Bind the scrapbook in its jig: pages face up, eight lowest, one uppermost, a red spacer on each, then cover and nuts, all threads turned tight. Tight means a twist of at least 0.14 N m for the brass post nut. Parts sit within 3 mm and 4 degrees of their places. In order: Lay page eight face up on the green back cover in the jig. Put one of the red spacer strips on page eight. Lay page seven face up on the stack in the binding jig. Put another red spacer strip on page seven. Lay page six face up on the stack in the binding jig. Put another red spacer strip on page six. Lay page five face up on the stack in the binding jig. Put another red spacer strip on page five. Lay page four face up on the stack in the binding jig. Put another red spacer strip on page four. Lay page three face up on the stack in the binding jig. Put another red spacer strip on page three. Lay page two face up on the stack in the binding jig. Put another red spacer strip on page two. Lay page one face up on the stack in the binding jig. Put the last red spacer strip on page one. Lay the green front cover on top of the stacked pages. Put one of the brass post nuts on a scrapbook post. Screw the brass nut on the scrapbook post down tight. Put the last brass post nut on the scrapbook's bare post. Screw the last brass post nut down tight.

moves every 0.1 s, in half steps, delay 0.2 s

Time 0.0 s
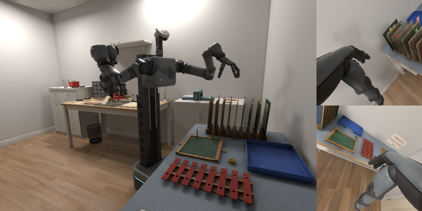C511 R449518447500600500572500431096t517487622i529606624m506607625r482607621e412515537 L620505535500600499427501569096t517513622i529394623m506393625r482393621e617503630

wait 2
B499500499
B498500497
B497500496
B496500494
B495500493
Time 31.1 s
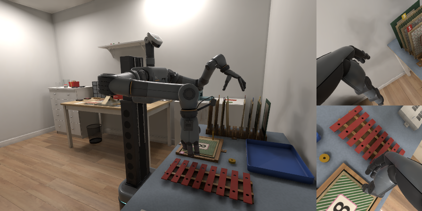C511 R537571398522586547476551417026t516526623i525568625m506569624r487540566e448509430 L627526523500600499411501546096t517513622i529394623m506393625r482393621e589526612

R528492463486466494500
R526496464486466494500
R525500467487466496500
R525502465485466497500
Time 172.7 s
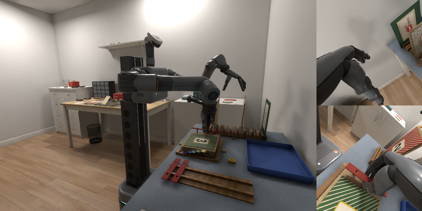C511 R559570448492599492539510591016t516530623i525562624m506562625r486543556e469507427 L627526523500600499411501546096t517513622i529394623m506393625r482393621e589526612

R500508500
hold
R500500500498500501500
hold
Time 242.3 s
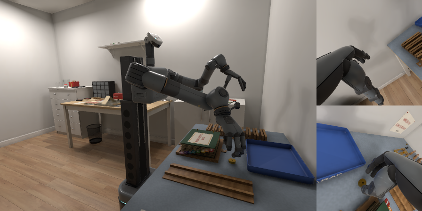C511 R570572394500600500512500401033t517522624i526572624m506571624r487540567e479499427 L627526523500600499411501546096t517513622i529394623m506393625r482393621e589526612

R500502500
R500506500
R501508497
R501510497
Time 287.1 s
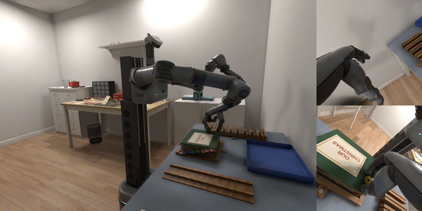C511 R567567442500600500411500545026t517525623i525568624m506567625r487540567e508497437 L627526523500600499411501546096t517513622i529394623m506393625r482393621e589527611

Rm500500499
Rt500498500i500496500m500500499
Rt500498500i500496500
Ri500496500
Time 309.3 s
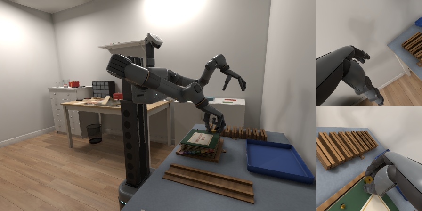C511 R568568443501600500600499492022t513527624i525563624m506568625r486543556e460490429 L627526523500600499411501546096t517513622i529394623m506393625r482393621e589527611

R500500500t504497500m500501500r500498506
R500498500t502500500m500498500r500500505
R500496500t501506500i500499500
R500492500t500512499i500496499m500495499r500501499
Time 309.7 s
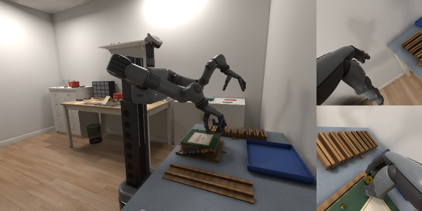C511 R568568443501600501600499491034t517521623i526570625m506573624r487540563e460490429 L627526523500600499411501546096t517513622i529394623m506393625r482393621e589527611

Rt499499501i500500499m500500501r500500499
Rt499497501i500501500m500500501r500500501
Rt499495501
hold
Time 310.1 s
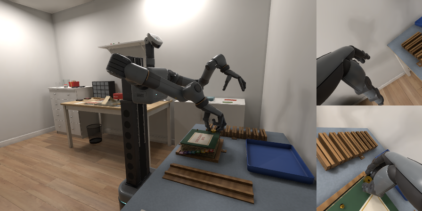C511 R568567443501600501600499491024t517528623i525568624m506569624r487541565e459489429 L627526523500600499411501546096t517513622i529394623m506393625r482393621e589527611

hold
R502502499
R501502497
R501504497
Rt500506500i500496500m500495500
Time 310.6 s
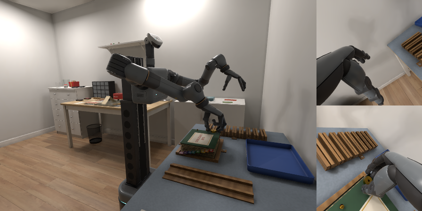C511 R568568443501600501600499492031t517523624i526570625m506570625r487541567e460489429 L627526523500600499411501546096t517513622i529394623m506393625r482393621e589527611

Rt500507500i500495500m500494500
Rm500494500
Rt500501499i500495500m500494499
Ri500495500m500496499
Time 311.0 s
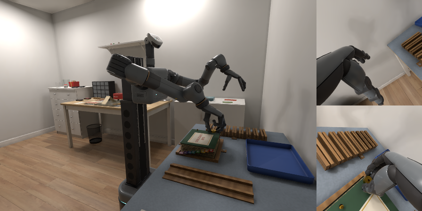C511 R568568443501600501600499492022t517527624i525566625m506565625r487541567e460490429 L627526523500600499411501546096t517513622i529394623m506393625r482393621e589527611

Ri500495500m500499499
R500502500t500503499i500499499m500498499
Rt502515496i500495498m500493497r500500498
R498504501t503524493i499491497m500489496r500500497
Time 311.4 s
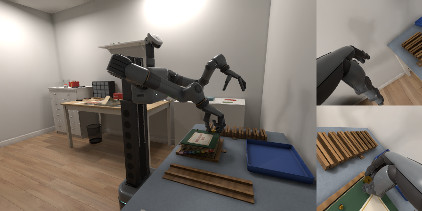C511 R568568443501600501600499492020t516526623i525562625m506563625r487541567e460490429 L627527523500600499411501546096t517513622i529394623m506393625r482393621e589527611

hold
R500504500i499491497m500489496r500500497
Rt503524491i499489496m500487494r500500497
R500502500500502500500t503527490i499487496m500486494
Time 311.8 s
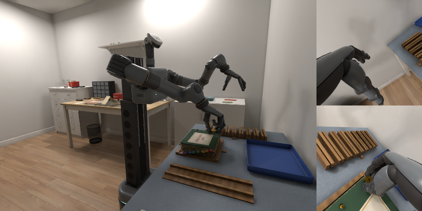C511 R568568443501600500600499492017t516529623i525562624m506563625r487541563e460490429 L627526523500600499411501546096t517513622i529394623m506393625r482393621e589527611

R500502500500510500500t504529489i499487495m500485493r500500497
R500502500500516500500
R502502499500518500500r500501497
R502502499501520502500
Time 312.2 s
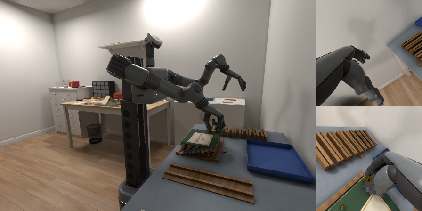C511 R568568443501600500599499486016t515530623i525561624m506563624r487541560e460490429 L627526523500600499411501546096t517513622i529394623m506393625r482393621e589527611

R500502500501520502500
R501504497500518500500t508530488r500501498
R501502497500514500500
R499502498500510500500
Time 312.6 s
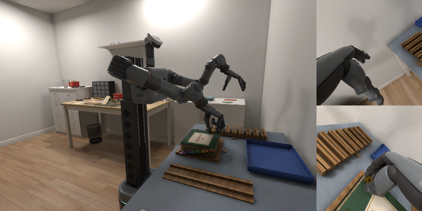C511 R568568443501600501596500473016t513529623i525560624m506563624r487542558e461491428 L627526524500600499411501546096t517513622i529394623m506393625r482393621e589527611

R501502497500508500500
R501502497500508500500
R499502498500506500500
R499502498500506500500t510530488
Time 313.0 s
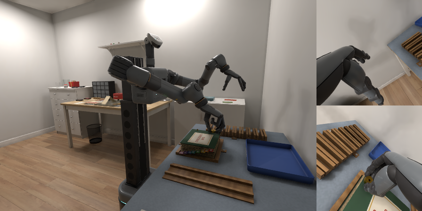C511 R568568443501600501594500467016t513529623i525561624m506563624r486542556e461492428 L627526524500600499411501546096t517513622i529394623m506393625r482393621e589527611

R501502497500508500500
R501504497500508500500
R498502496500508500500
R498502496500508500500t502527489m500484493
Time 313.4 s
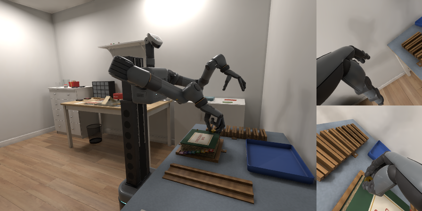C511 R569569443501600500593499463013t520531623i525559623m506563624r486542556e462492428 L627526524500600499411501546096t517513622i529394623m506393625r482393621e589527611

R498502496501508502500
R497504495501508502500
R497504495500512500500t501526490i499490497
R497504495500516500500
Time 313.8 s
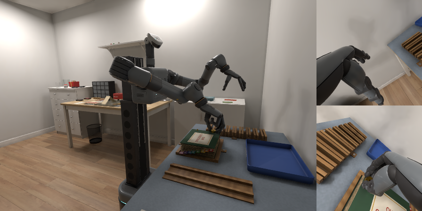C511 R569569443501600501591500459013t520532623i525558623m506563624r486542556e463493428 L627526524500600499411501546096t517513622i529394623m506393625r482393621e589527612

R497504495501514502500
R497504495499510503500t501527489i499491496
R497504495498510501500
R496502493500508500500
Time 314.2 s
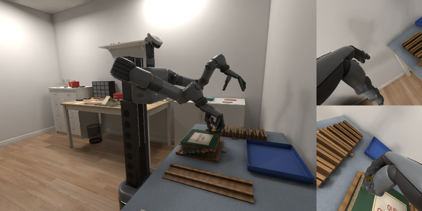C511 R569569443501600500587499451013t519531623i524558623m506563624r486542556e464493428 L627526524500600499411501546096t517513622i529394623m506393625r482393621e589527612

R496502493501508502500
R496504493501508502500
hold
Rt502527489i499492497
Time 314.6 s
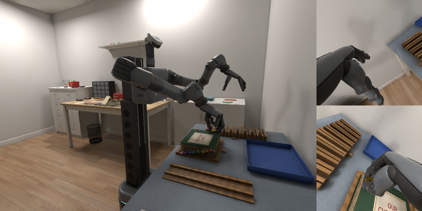C511 R569569443501600500585500447013t517531623i525558623m506564624r486542556e465494428 L627527524500600499411501546096t517513622i529394623m506393625r482393621e589527611

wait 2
R499500498500500500500t501518494i500495498m500488495
Rt500504499i500499500m500497499
Rt500499500i500501500m500501500
Rt500499500i500501500m500501500
Rt500499500i500502500m500502500
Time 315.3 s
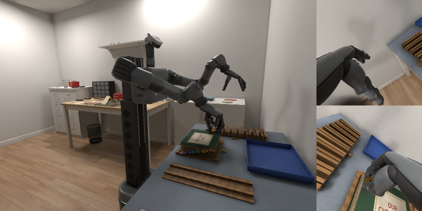C511 R569568443501600500585499447015t517530623i525559624m506564625r486542556e465494428 L627526523500600499411501546096t517513622i529394623m506393625r482393621e589527611

Rt500498500i500502500m500502500
Rt500494500i501507500m500506500r500499502 L500500500
R500502500t500494500i501509500m500506500r500499505
Rt500494500i501508501m500506500r500500506
